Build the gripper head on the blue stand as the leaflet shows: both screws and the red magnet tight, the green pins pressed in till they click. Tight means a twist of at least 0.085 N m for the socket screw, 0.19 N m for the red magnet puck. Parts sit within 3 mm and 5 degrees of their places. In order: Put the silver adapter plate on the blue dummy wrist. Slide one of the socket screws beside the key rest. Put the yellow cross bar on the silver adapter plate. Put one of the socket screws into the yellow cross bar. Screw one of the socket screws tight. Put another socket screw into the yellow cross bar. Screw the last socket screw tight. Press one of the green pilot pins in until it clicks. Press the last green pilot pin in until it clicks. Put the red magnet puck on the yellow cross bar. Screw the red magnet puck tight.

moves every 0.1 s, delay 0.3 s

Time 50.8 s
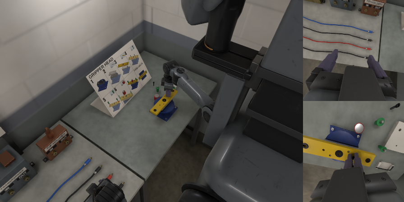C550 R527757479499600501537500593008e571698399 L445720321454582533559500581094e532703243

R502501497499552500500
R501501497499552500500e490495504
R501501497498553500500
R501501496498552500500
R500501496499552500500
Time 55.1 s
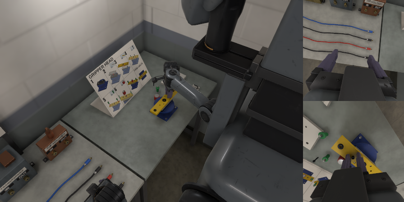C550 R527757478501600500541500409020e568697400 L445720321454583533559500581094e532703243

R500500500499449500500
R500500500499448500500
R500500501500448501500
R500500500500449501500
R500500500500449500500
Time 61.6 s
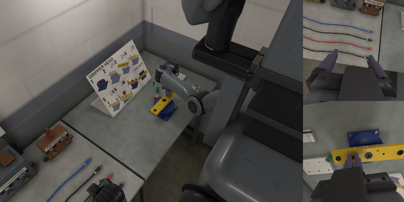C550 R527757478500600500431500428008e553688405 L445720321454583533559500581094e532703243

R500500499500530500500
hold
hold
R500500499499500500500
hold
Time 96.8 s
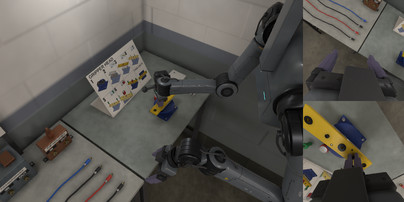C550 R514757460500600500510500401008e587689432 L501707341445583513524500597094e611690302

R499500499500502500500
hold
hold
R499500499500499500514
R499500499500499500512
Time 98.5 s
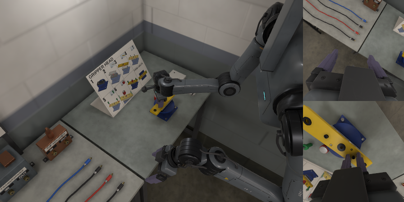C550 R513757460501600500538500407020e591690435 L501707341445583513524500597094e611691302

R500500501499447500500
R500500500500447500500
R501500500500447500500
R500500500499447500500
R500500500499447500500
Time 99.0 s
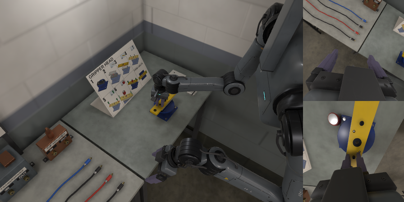C550 R513757460500600500599500486020e598692438 L501707341445583513524500597094e611691302

R500500500500447500500
R500500500500447500500
R500500500499447500500
R500500500499447500500
R499500500500447500500
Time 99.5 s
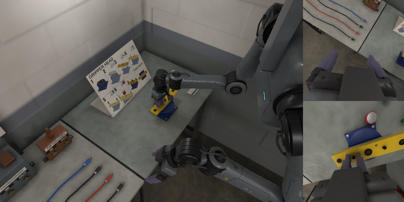C550 R514757460500600501554499584020e601693441 L501707341445583513524500597094e611691302

R499500500500447500500
R500500500499447500500
R501500500499447500500e491497509
R500500500500447500500
R499499501500447500500
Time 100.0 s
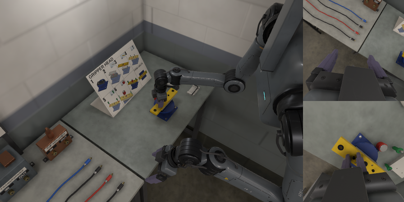C550 R513757460500600500455500589020e600692443 L501707341445583513524500597094e611691302

R500500500500447500500
R500500500499447500500
R500500500499447499500
R500500500500451499500e491495512
R500500501500471500500
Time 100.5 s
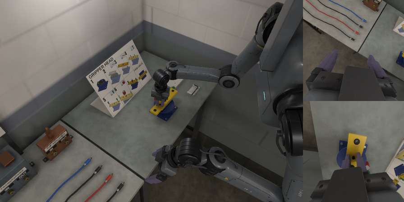C550 R514757460500600500400500507020e594690451 L501707341445583513524500597094e611690302

R501500499499491500500
R500500500
hold
R500500500500500500480
hold
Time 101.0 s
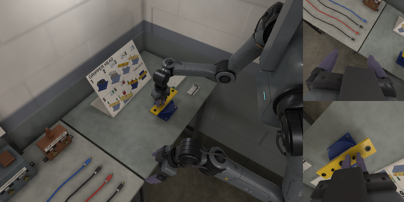C550 R514757460500600500413500451020e592688455 L501707341445583513524500597094e611691302

hold
hold
hold
hold
R500500500500504500500
R500500500500523500500
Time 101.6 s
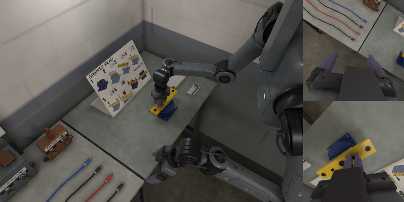C550 R514757460500600500413500451009e592688455 L501707341445583513524500597094e611691302

R499500500500544500500
R500500500500552500500
R500500500500554500500
R500500500500554500500
R500500500500554500500
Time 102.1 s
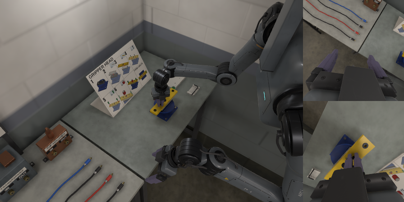C550 R514757460500600500401500484008e593690451 L501707341445583513524500597094e611691302

R500500500500554500500
R500500500500553500500
R500500500500553500500
R500500500500554500500
R500500500500553500500
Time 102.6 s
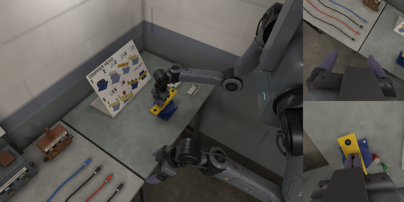C550 R513757460500600500436500577008e599692444 L501707341445583513524500597094e611691302

R500500500500553500500
R500500499500553500500
R500500499500553500500
R500500499500553500500
R500500499500553500500
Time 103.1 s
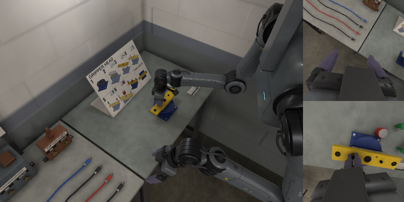C550 R513757460500600500543500590008e601693440 L501707341445583513524500597094e611691302

R500500499500553500500
R500500499500553500500
R500500499500553500500
R500500499500553500500
R500500499500553500500
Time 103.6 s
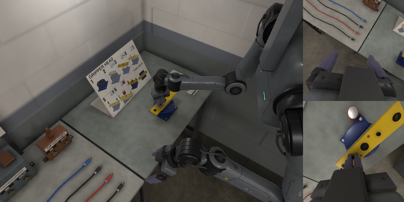C550 R513757460500600500600500509008e599693439 L501707341445583513524500597094e611691302

R500500499500553500500
R499500499500553500500
R499500499500553500500
R499500499500553501500
R499500499500550501500e487495489
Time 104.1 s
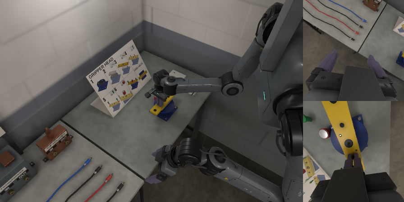C550 R514757460500600500558500419008e593691436 L501707341445583513524500597094e611691302

R499500499500530500500
R499500499500509500500
hold
hold
R499500499500500500514
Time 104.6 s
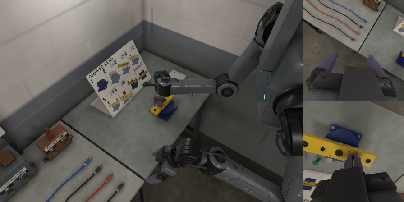C550 R514757460500600500484500401008e587689432 L501707341445583513524500597094e611691302

R499500499500500500511
hold
hold
R500500501
hold
R500500501500487500500
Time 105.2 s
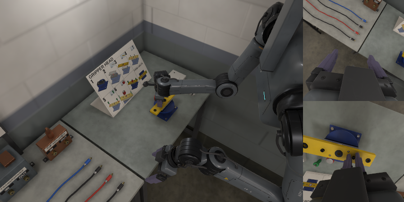C550 R513757460500600500483500402021e587689432 L501707341445583513524500597094e611691302

R500500500500465500500
R501500500500451500500
R501500500499447500500
R500500500499447500500
R499500500500447501500
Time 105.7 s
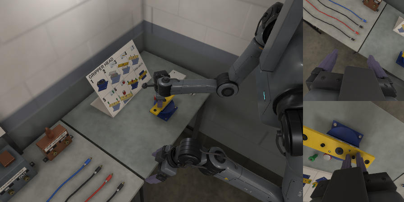C550 R513757460500600501518500402019e591690435 L501707341445583513524500597094e611691302

R500500500500447501500
R500500500499447500500
R500500500499447500500
R500500500500447500500
R500500500500447500500
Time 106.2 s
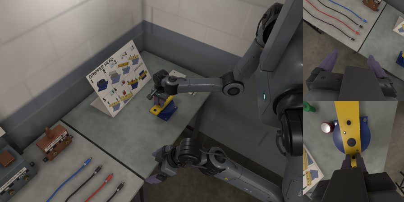C550 R513757460500600501590500456019e597692438 L501707341445583513524500597094e611691302

R500500500499447500500
R500500500499447500500
R500500500500447500500
R500500500500447500500
R500500500499447500500
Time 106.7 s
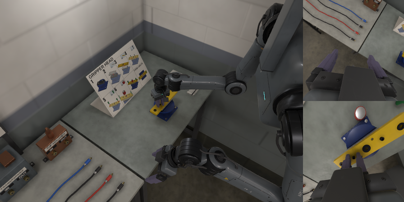C550 R513757460500600500584500555019e601693440 L501707341445583513524500597094e611691302

R500500500499447500500
R499500500500447500500
R500500500500447500500
R500500501499447500500e492497509
R500500500499447500500
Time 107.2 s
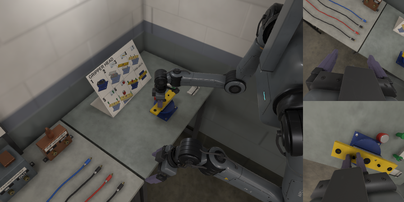C550 R514757460500600500495500600019e601693441 L501707341445583513524500597094e611691302

R499499500500447500500
R500500500500447500500
R500500500500447500500
R500500500499447500500
R500500500499447499500
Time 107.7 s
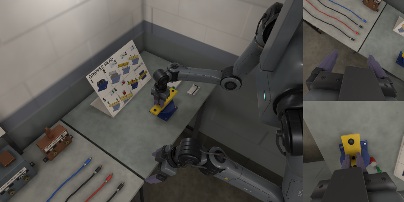C550 R513757460500600500407500537019e596691448 L501707341445583513524500597094e611690302

R500500500500459499500e493496510
R500500500500482500500
hold
R500500500500500500500
hold
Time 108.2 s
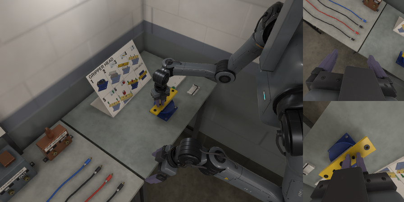C550 R513757460500600500411500454019e592688455 L501707341445582513524500597094e611690302

R500500500500500500480
hold
hold
hold
hold
hold
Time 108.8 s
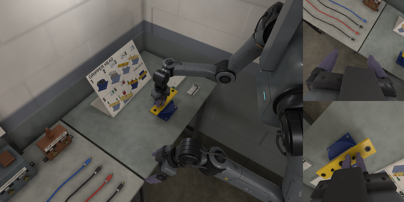C550 R514757460500600500413500451012e592688455 L501707341445583513524500597094e611690302

R500500500500513500500
R499500500500535500500
R499500500500549500500
R500500500500553500500
R500500500500553500500
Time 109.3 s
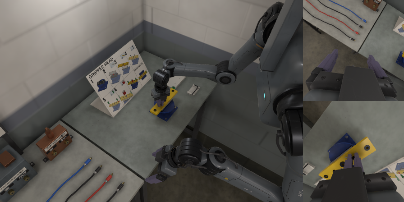C550 R514757460500600500403500475008e593689452 L501707341445583513524500597094e611690302

R500500500500554500500
R500500500500554500500
R500500500500553500500
R500500500500553500500
R500500500500554501500
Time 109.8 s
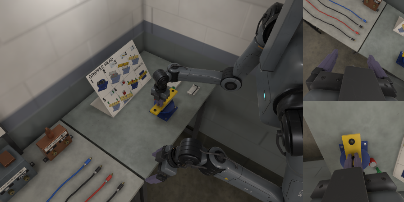C550 R513757460500600500429500570008e598692444 L501707341445583513524500597094e611690302

R500500500500554501500
R501500500500553500500
R501499499500553500500
R500499499500554500500
R500499499500553500500
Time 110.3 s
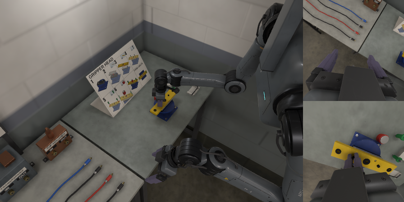C550 R513757460500600500524500597008e601693441 L501707341445583513524500597094e611691302

R500499499499553500500
R500499499499553500500
R500499499500554500500
R500499499500554500500
R500499499500553500500
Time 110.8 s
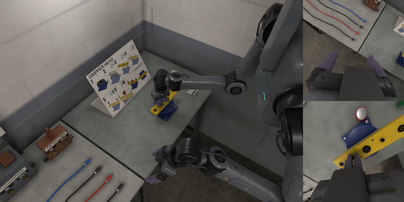C550 R513757460500600500592500539008e601693439 L501707341445583513524500597094e611691302

R500499499499553500500
R500499499499553500500
R499499499500553500500
R499499499500554500500
R499499499500554500500
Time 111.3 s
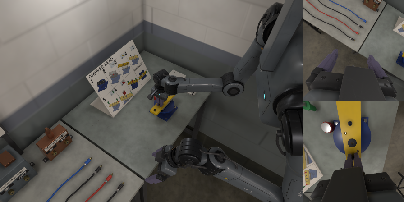C550 R514757460500600500580500441008e596692437 L501707341445583513524500597094e611690302

R499499499500553500500e485495490
R499499499500541500500e492497494
R499499499500519500500
R499499499500505500500
hold
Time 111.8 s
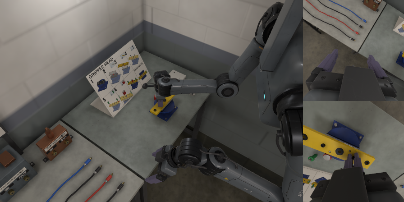C550 R514757460500600500487500401008e587689432 L501707341445583513524500597094e611691302

hold
R499499500500499500514
R499499499500499500511
hold
hold
hold
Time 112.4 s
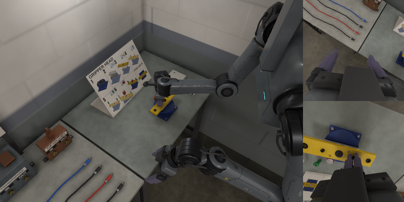C550 R514757460500600500483500401008e587689432 L501707341445583513524500597094e611691302

hold
R500500501500487500500
R500500501500466500500
R501501500500451500500
R501500500499447500500
R500500500499447500500
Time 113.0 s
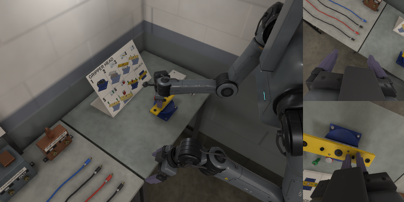C550 R513757460500600500499500400019e589690434 L501707341445583513524500597094e611691302

R499500501500447501500
R500500499500447501500
R500500500499447500500
R500500500499447500500
R500499500500447500500
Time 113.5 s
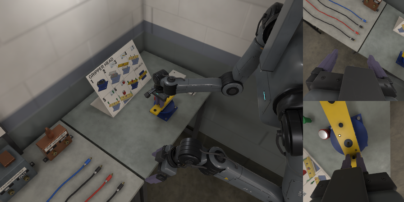C550 R513757460500600500585500447019e597692438 L501707341445583513524500597094e611691302

R501500500500447500500
R500500501499447500500
R499500500499447500500
R500500500500447500500
R500500500500447500500
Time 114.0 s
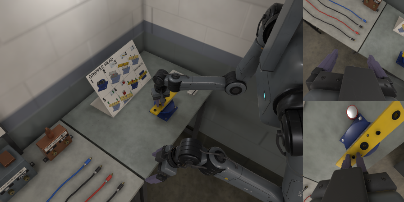C550 R514757460500600500589499546019e601693440 L501707341445583513524500597094e611691302

R500500500499447500500
R499500500499447500500
R500500500500447500500
R500500500500447500500
R500500500499447500500
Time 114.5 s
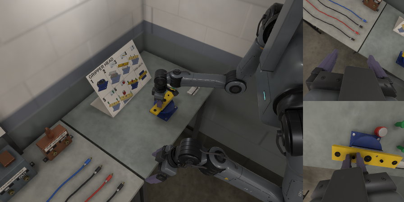C550 R514757460500600500516500599019e601693441 L501707341445583513524500597094e611691302

R500500500499447500500
R500500500500447500500e489496512
R500500500500447500500
R500500501500447500500
R500500500499447500500
